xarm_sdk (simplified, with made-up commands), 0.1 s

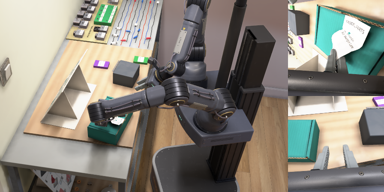R 371 -49 131, 65 -35 -67, -45 -89 4, 30. L 546 101 116, -24 -67 -71, 25 66 -71, 1. Base. Camera 697 1330 1330, -19 -72 -67, -98 20 6
right.set_servo_cartesian([371.4, -48.7, 131.4, 176.6, -47.5, -23.9])
right.set_gripper_position(232)
left.set_servo_cartesian([545.5, 101.0, 116.5, -134.8, 0.3, 159.6])
left.set_gripper_position(10)
base.move(0.0, 0.0, 0.0)

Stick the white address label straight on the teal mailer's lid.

right.set_servo_cartesian([407.6, -11.7, 132.4, 178.2, -45.1, -12.5])
left.set_servo_cartesian([545.3, 101.6, 116.9, -134.9, 0.3, 159.6])
left.set_gripper_position(0)
base.move(0.0, -0.1, 0.0)
